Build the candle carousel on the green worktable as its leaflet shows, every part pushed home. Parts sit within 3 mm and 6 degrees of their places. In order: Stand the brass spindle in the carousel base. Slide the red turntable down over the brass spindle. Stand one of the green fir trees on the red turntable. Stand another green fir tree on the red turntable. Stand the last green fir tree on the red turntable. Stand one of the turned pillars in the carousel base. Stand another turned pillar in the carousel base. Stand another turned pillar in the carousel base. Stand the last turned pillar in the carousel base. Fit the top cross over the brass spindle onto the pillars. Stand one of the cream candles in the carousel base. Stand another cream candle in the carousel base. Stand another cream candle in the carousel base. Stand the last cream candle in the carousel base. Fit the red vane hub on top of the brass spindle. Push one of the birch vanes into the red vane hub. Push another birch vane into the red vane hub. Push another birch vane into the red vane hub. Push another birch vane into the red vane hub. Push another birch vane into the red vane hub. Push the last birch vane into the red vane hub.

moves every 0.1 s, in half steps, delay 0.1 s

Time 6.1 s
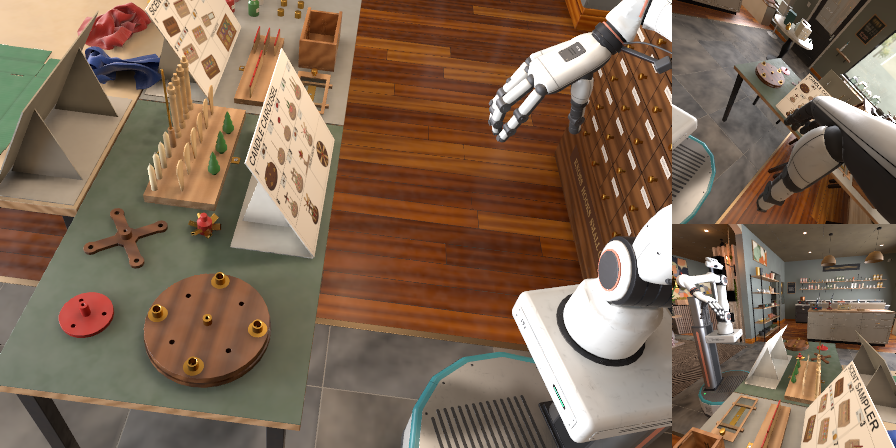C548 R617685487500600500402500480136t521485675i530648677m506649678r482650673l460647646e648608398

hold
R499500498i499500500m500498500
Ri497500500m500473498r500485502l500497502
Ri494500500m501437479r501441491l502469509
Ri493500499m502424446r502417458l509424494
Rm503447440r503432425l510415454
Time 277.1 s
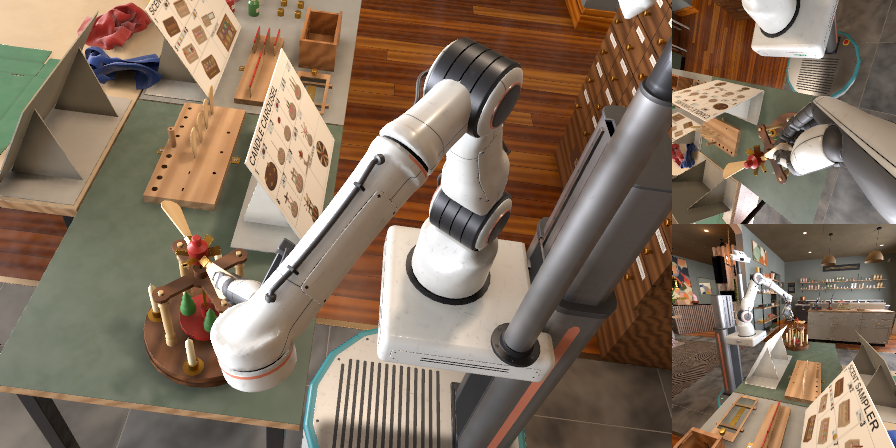C548 R472697393437535570562576518000t523559676i531580677m506578675r486557594l470556585e551609408

R510506510503488500500
R520510518506476501500
R525504524504472502500
R523498525500472500500
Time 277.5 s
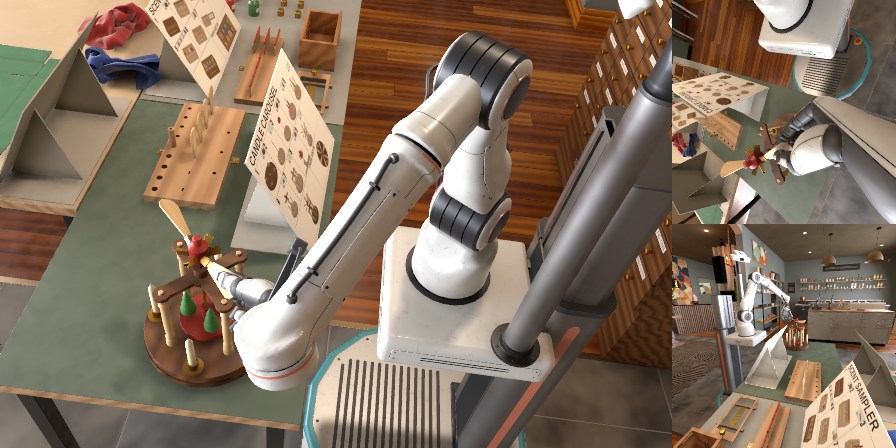C548 R473698394431533565560576525000t523559676i531580677m506578675r486557594l470556585e554608410

R520498525499472498500
R517498524498472497500
R517498527498472497500
R515496528499472498500
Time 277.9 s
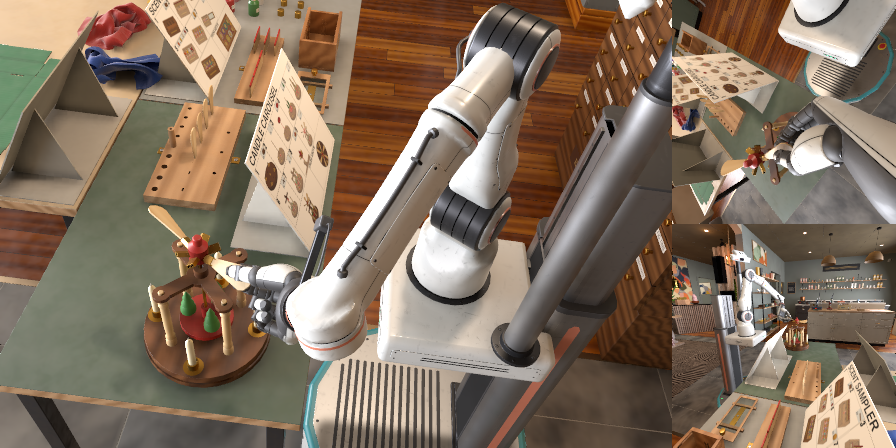C548 R477698399418533546552576539000t523559676i531580677m506578675r486557594l470556585e564603421

R511498529499472498500
R507498530498474497500
R499494523497486495500
R492492513497496492500
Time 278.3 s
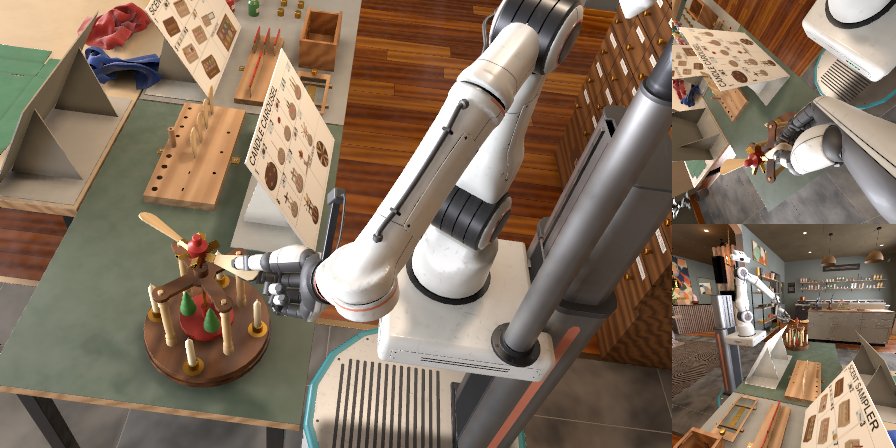C548 R478699403411534529545576547000t523559676i531580677m506578675r486557594l470556585e574602434

R488494504497500492500
R491498504
R496504505501502502500
R500510503503500508500
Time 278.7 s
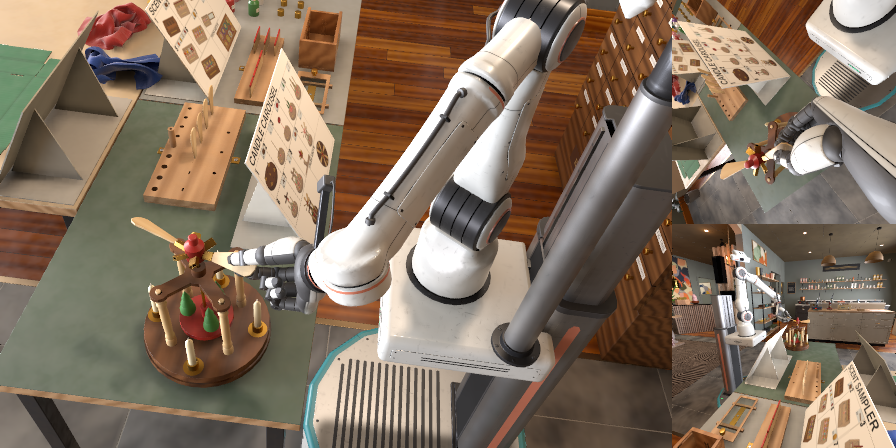C548 R477698405412539527547575547000t523559676i531580677m506578675r486557594l470556585e576602436

R503512500507500513500
R504510499507500513500
R503506500503500508500
hold
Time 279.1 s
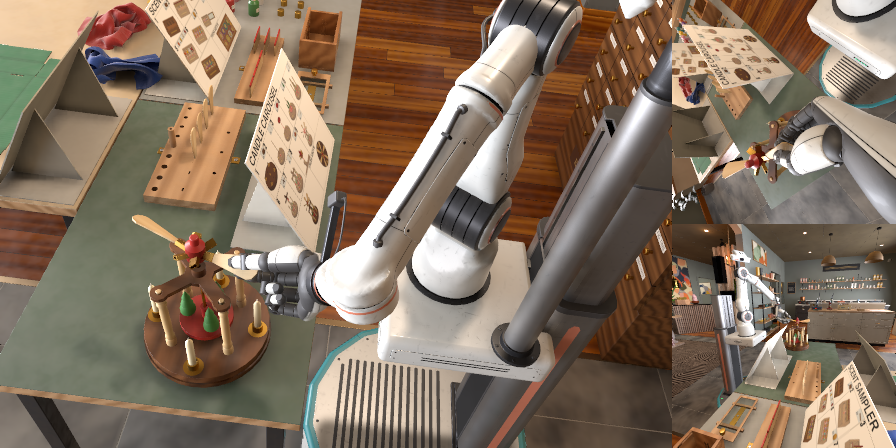C548 R477700404409530528541577550000t523558676i531580677m506578675r486557594l470556585e574602433

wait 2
Rt500503499i500499499m500499499
Rt500501500i500499500m500499500
Rt500499500i500501500m500501500
Rt500498500i500502500m500502500
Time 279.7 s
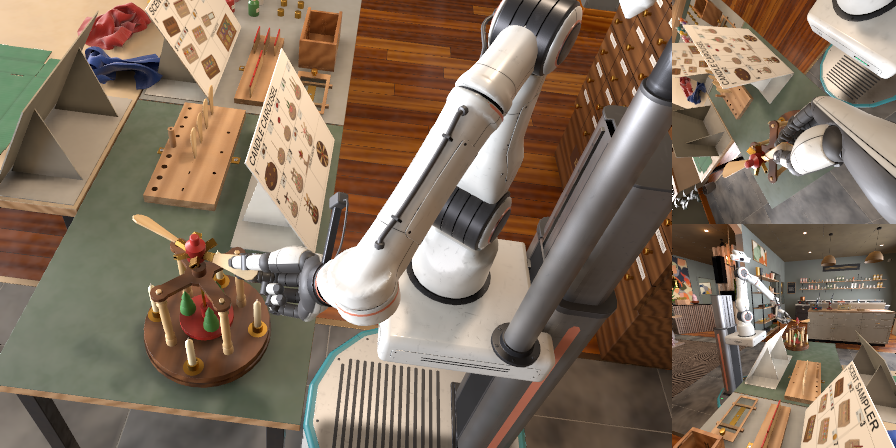C548 R477700404409530528541577550000t523558676i531580677m505578675r486557594l470556585e574602433

Rt500498500i500503500m500503500
Rt500497500i500503500m500503500
Rt500489500i501508500m501509501
Rt499489500i502506501m502508502
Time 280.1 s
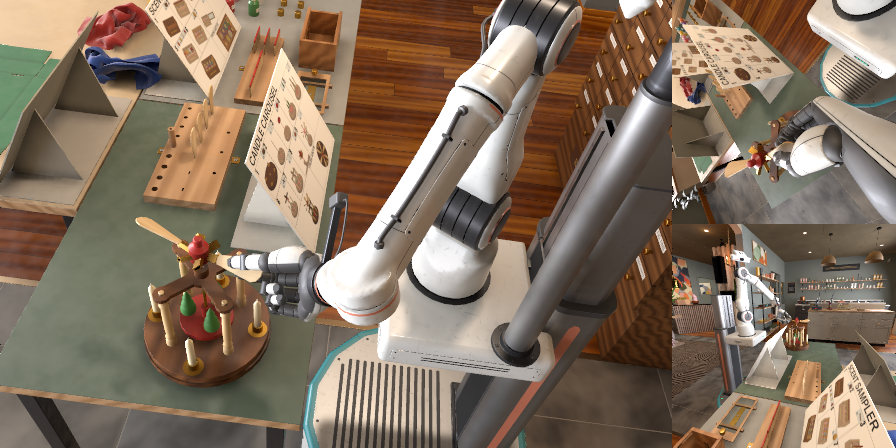C548 R477700404409530528541577549004t522556676i531583677m505580675r486557594l470556585e574602433

Ri502503501m502505502
Rm502501501
Ri501500500m501501501
Rt500499500m501501500
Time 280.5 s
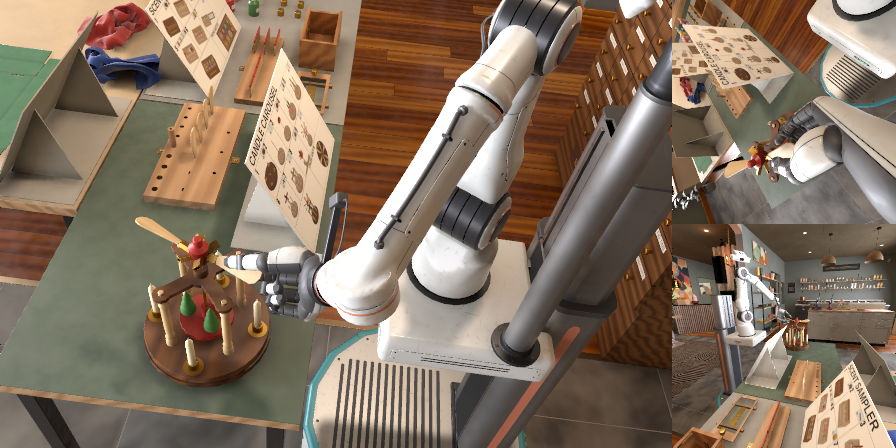C548 R477700404409530528541577549022t521545676i533588678m508588677r486557594l470556585e574602433

hold
R503500500
R519494496
R539486492
R558478485497504500500
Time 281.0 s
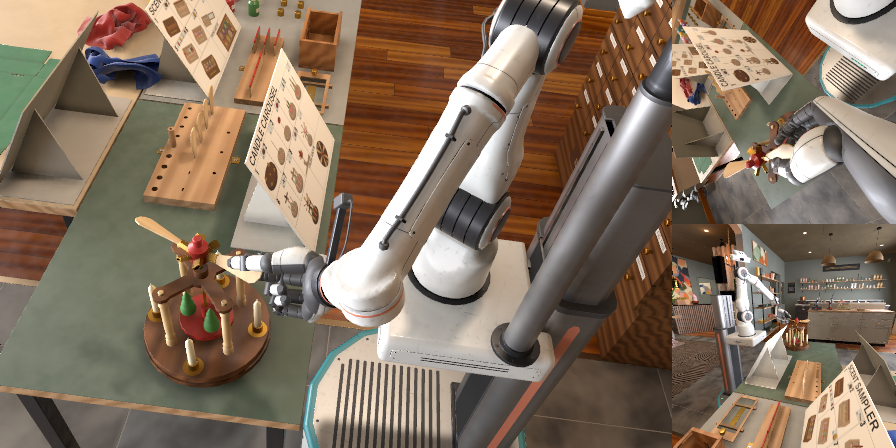C548 R480699404409530528541577549024t521544676i534589678m509589677r486557594l470556585e574602434

R569474483494508502500
R555474490487516502500
R531478505480526502500
R513482511478530503500
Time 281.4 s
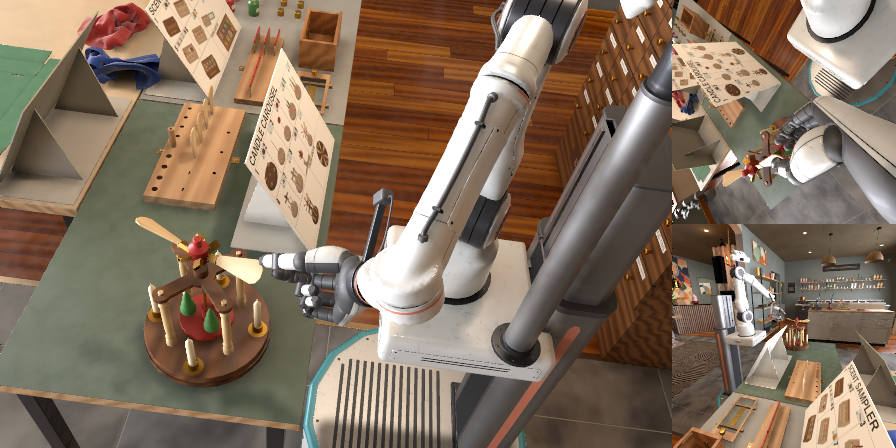C548 R492694401411531534544581540024t521544676i534589678m509589677r486557594l470556585e578602440

R507486513478532501500
R503488518478532501500
R500488520477530502500
R497486520477530502500
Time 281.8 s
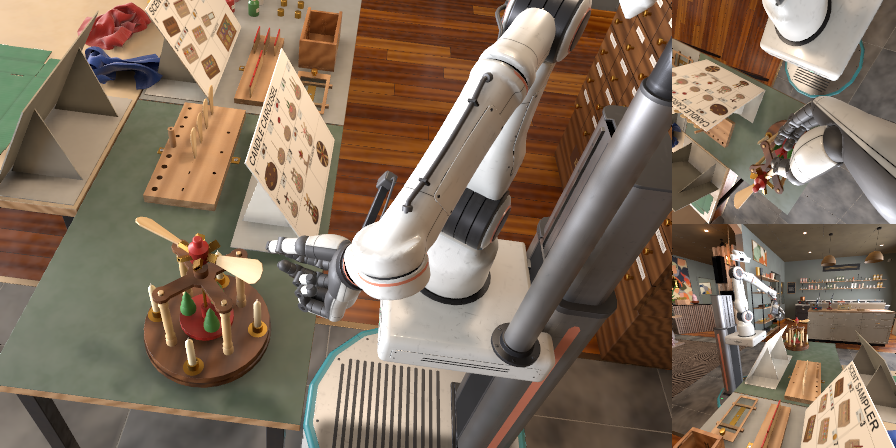C548 R494692404419536547549585518024t521544676i534589678m509589677r486557594l470556585e580602443

R495486521478530501500
R492488523480530502500
R490488527480528502500
R488488528478528503500
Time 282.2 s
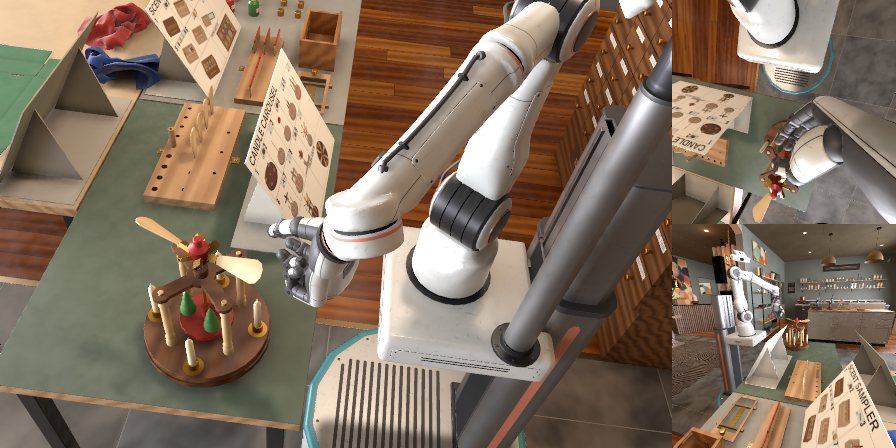C548 R493689410432545558548587489024t521544676i534589678m509589677r486557594l470556585e583603444

R485488530478530503500
R484488533478530503500
R481488536478528503500
R480488537479528505500
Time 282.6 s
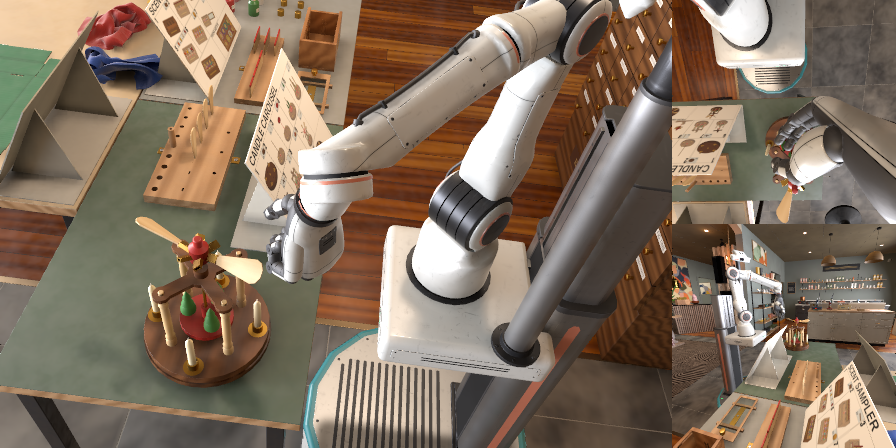C548 R491687417445554563541584464024t521544676i534589678m509589677r486557594l470556585e588603445

R476488539480530507500
R476488542481530508500
R474488546481530508500
R472490550481530508500
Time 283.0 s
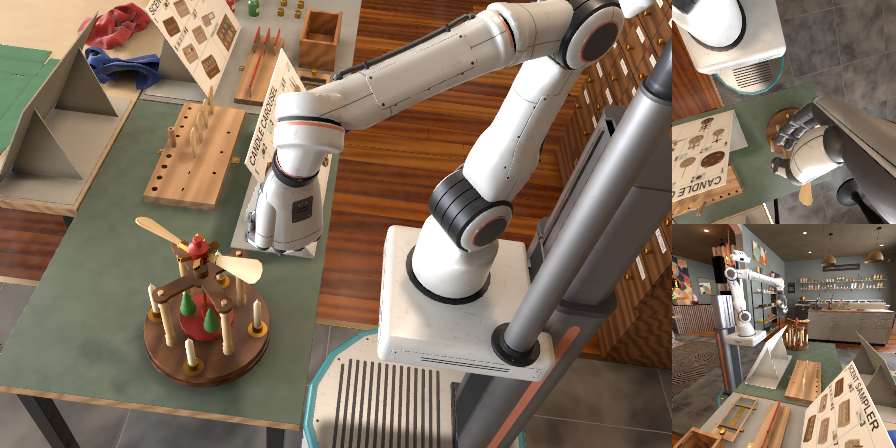C548 R487686424456561566529579446024t521544676i534589678m509589677r486557594l470556585e591604443

R470492551483530510500
R467494553485530510500
R466496556485530510500
R464498563485530510500
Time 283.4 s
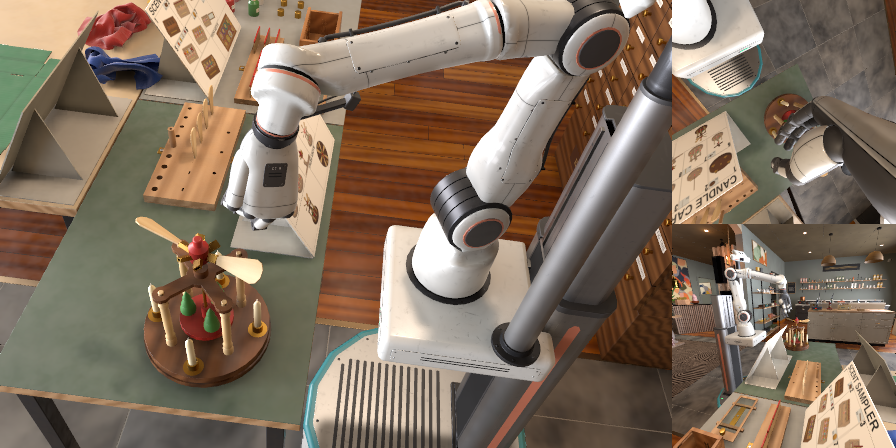C548 R480685436469569566507570429024t521544676i534589678m509589677r486557594l470556585e592603439

R462502567487532509500
R458508569487532509500
R458512572488532511500
R457518575490534510500
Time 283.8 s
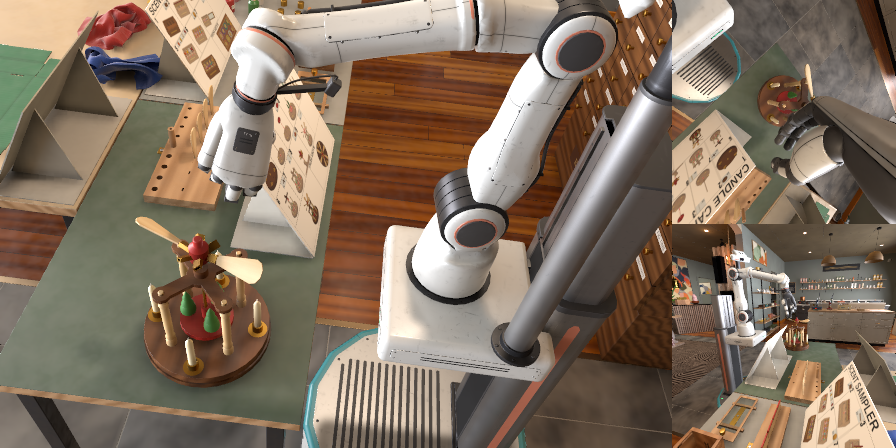C548 R473685448479574564487563423024t521544676i534589678m509589677r486557594l470556585e587602435

R457522575489532508500
R459528576489532508500
R460530578490532510500
R459534576490532510500
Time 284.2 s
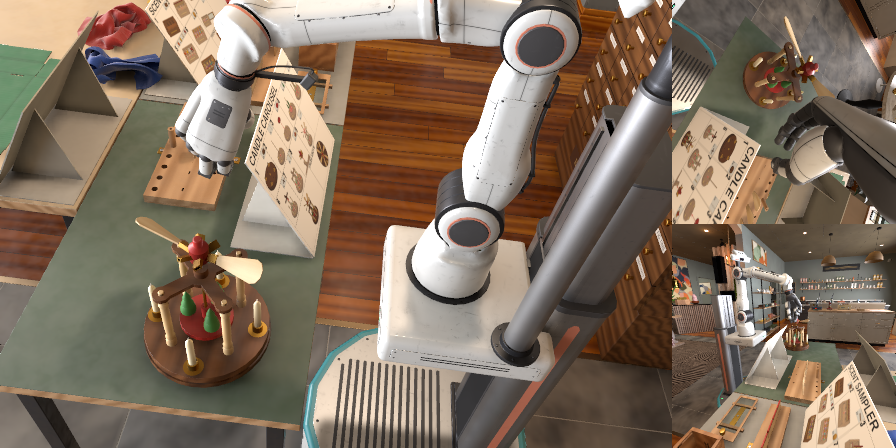C548 R464690465492580560463554424024t521544676i534589678m509589677r486557594l470556585e576602434

R460536575490532510500
R459538573488530511500
R461538572488530511500
R462538571488530511500
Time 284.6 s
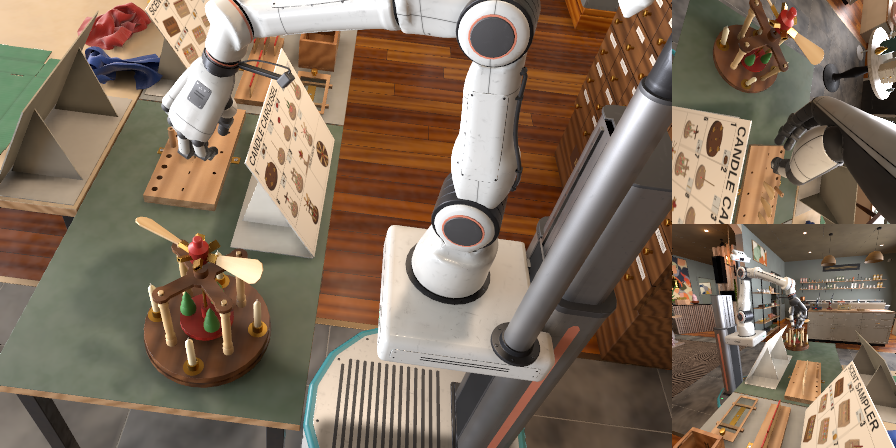C548 R454700483502586552439542433024t521544676i534589678m509589677r486557594l470556585e563602439

R464540570487532512500
R464540570488532514500
R466540569488530514500
R467540568488530514500
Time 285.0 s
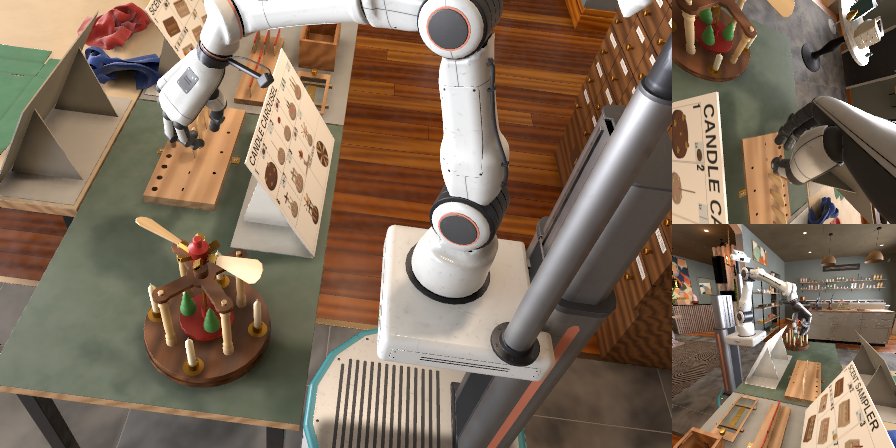C548 R446708498507591541421530446024t521544676i534589678m509589677r486557594l470556585e551605447

R467540568488530514500
R469540566488530514500
R471540570489532515500
R474542570489532515500
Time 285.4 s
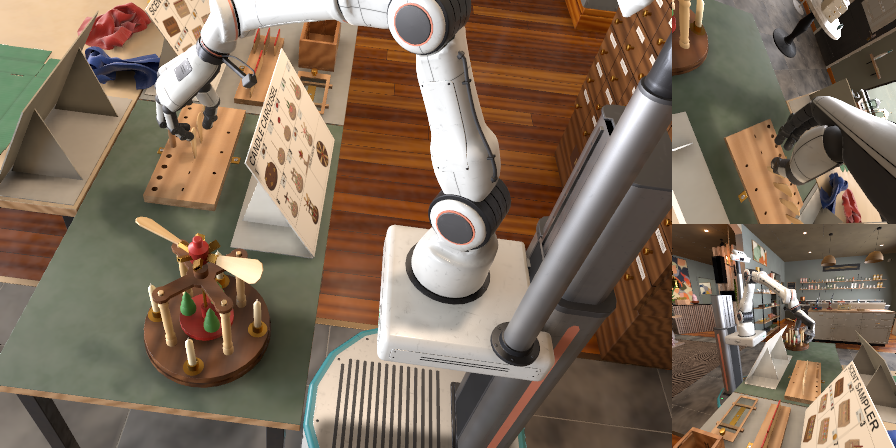C548 R440716511508595530410520461024t521544676i534589678m509589677r486557594l470556585e542610456

R476544569489532515500
R478550570490532514500
R480554568490530514500
R487566554492524513500
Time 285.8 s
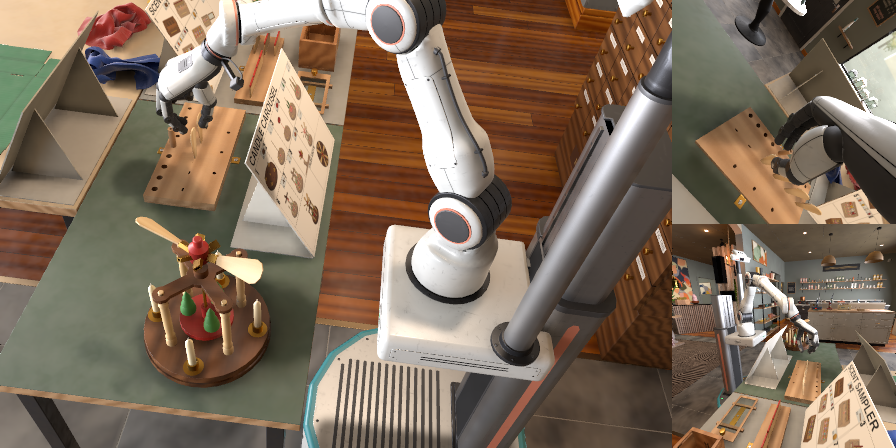C548 R433728528505598518401507487024t521544676i534589678m509589677r486557594l470556585e535617466

R493578535496516508500
R498574514501508504500
R500556500502502503500
R501530494
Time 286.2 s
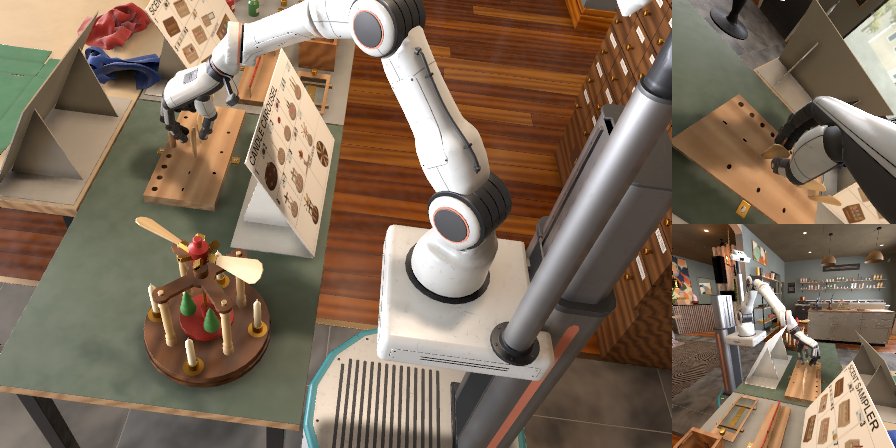C548 R431743535502599513400502498024t521544676i534589678m509589677r486557594l470556585e530625474

R500510493
hold
hold
hold
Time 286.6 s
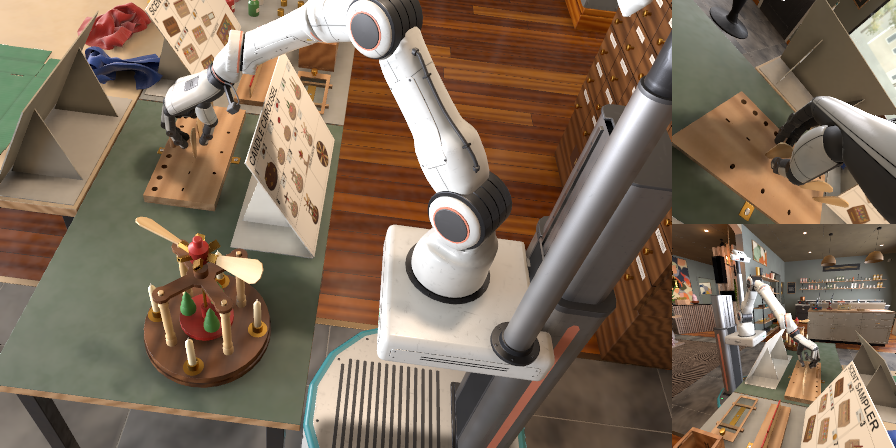C548 R431746535501599514400502497024t521544676i534589678m509589677r486557594l470556585e529626475

hold
R502498496
R501498494
hold
R502498496
hold
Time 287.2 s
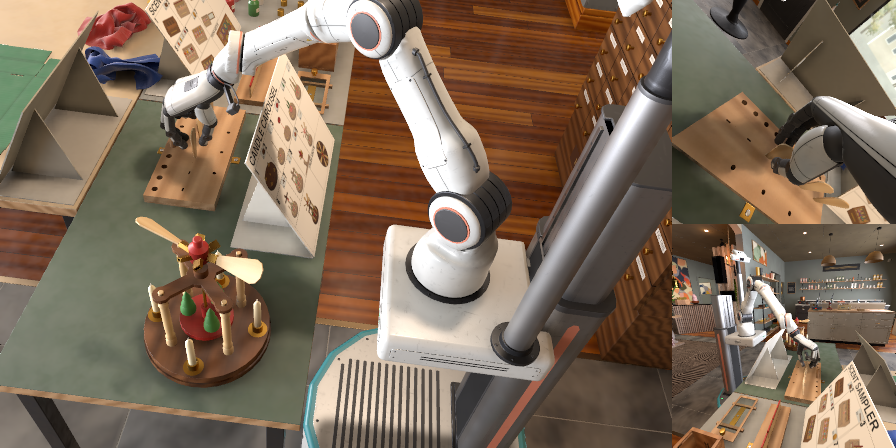C548 R431746534501599514400502497024t521544676i534589678m509589677r486557594l470556585e529626475

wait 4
Rt499504501i498497500m499496500
hold
Rt500505500m499496500
Rt501508499i499497500m499496499
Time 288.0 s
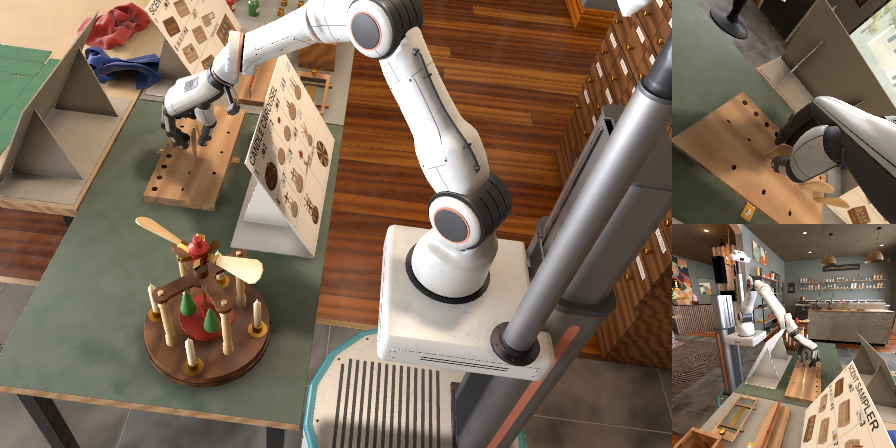C548 R431746534501599514400502497020t521546677i532588678m508587678r486557594l470556585e529625474

Rt502508499i499497500m499495499
Rt501508499i499496500m499495499
Rt501508499i499495499m499495499
Rt501506499i499495498m499495498
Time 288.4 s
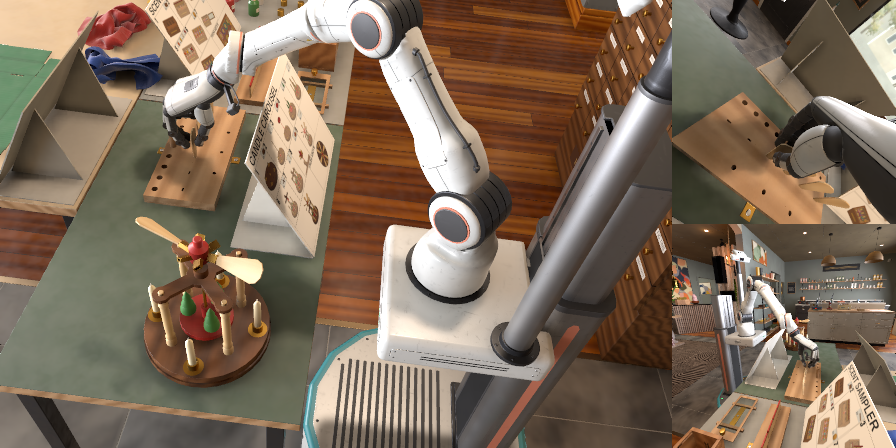C548 R431746534501599514400502497005t522555676i531583678m507581677r486557594l470556585e529625474

Rt501504499i499494498m500495498
Rt501506498i500494498m500494497
Rt500507497m500494497
Rt500509497i500494498m500494497
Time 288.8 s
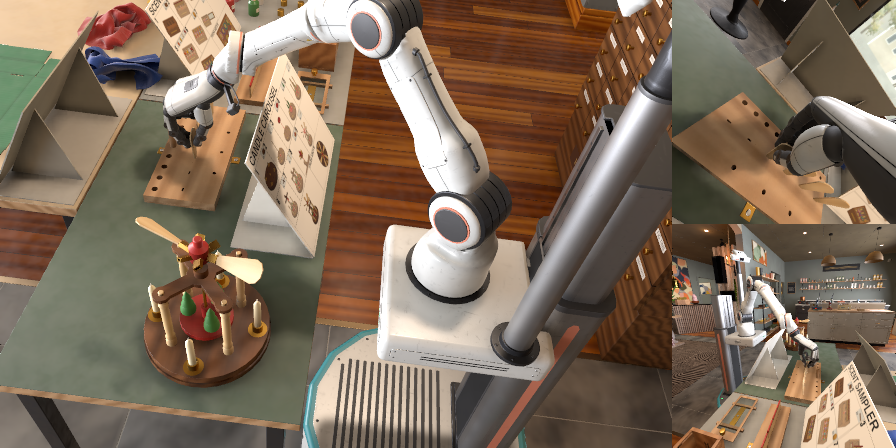C548 R431746534501599514400502497000t523558676i530580677m506577675r486557594l470556585e529625474

R502496499t500507498i500497499m500497499
R500492500t500505498i500498499m500498499
R500486500
R500484500t500505499
